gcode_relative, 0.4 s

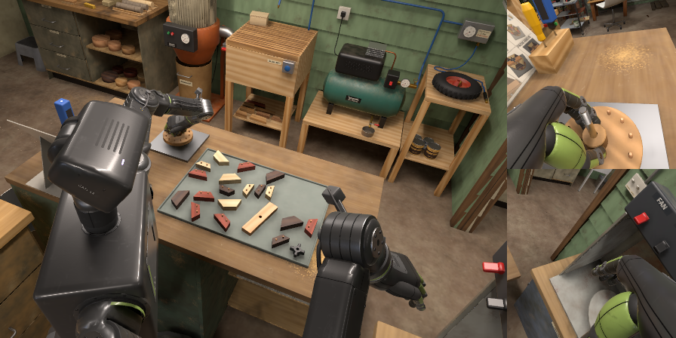R 490 -198 430, 0 0 -100, 100 0 0, 96, tips 15 -12 123, 21 106 124, 4 106 125, -13 107 122, -28 104 102. L 159 800 68, -2 41 -91, 100 -6 -5, 25, tips 14 -26 124, 24 -66 125, 6 -67 125, -10 -43 56, -22 -42 51. Base. Camera 185 -458 991, 18 72 -67, 98 -19 7

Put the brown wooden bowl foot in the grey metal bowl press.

T2 G91 G1 X0.0 Y-0.1 Z-15.9 A0.0 B0.0 C0.0 S10.7
